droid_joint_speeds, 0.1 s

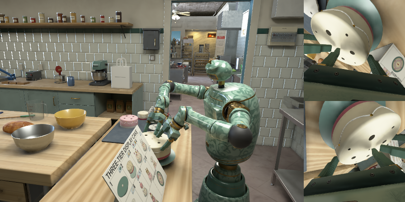R joints 112 8 -101 92 89 -52 80, 548 134 140, 38 55 -74, -54 79 30, 103. L joints 105 72 -89 132 92 -78 102, 497 256 140, 55 -20 -81, -17 92 -34, 85. Torso joints 257. Base. Camera 598 1285 637, -5 -97 -26, -100 5 1

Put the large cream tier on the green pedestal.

[0.00, 0.04, -0.04, 0.15, -0.22, -0.01, 0.28, 0.11, -0.03, 0.01, 0.00, -0.02, 0.06, 0.05, -0.16, 0.27, 0.000, 0.000, 0.000, 0.00]
